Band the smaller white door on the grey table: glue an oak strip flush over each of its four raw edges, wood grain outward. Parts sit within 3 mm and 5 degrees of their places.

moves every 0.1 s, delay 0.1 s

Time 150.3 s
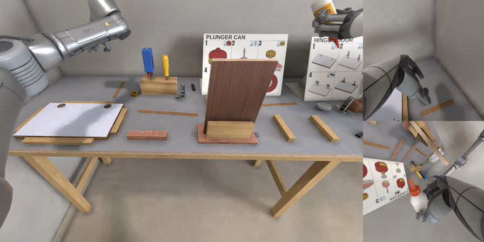C541 R606519388480495598410541483037t514524634i525577635m506578635r489572631e629573292 L406558440499588547600502499016t516472622i518427623m507453580r489457571e405535332

Rt502529492
Rt502529492
Rt502529491 L500505502
Rt502529491 L503516508
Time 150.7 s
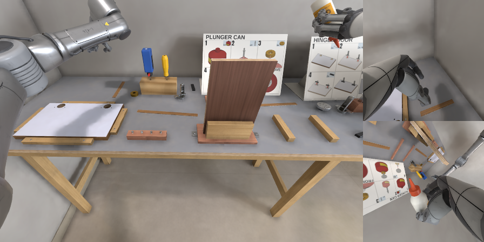C541 R606519388480495598410541483037t514524634i525577635m506578635r489572631e629573292 L406558440499588547600502499016t516472622i518427623m507453580r489457571e405535333

Rt502529491i497482495 L505527514
Rt502529492 L507535518
Rt502529491 L506541516
Rt502529491 L504544511
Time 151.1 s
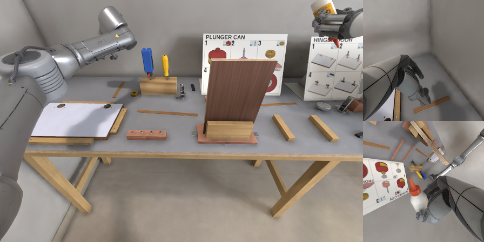C541 R606519388480495598410541483037t514524634i524577635m506578635r489572631e629573292 L408569446499589546600502499016t516472622i518427623m507453580r489457571e412541336

Rt502529491 L502544505e511523505
Rt502529491 L500544500
Rt502529491 L499539498
Rt502529491 L500530498
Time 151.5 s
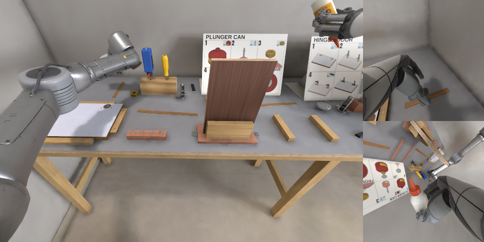C541 R606519387480495598410541483037t514524634i524577635m506577635r489572631e629573292 L409591450498589546600502499016t516472622i518427623m507453580r489457571e416551338

Rt502529491 L500518498
Rt502529491
Rt502529491 L499500498
Rt502529491
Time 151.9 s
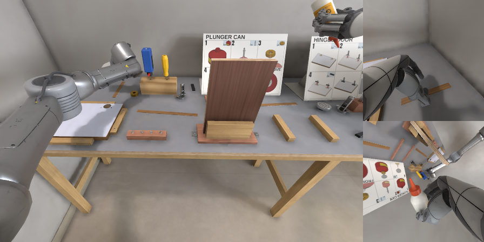C541 R606519387480495598410541483037t514524634i524577635m506578635r489572631e629573292 L410598450499588547600502499016t516472622i518427623m507453580r489457571e416556337

Rt502529491 L500499498
R492497498500500501500t502529491
R479494496500501502500t501529491m500489497
R466490494500502503500t501529491
R456488492501503504500t501529491i499482495
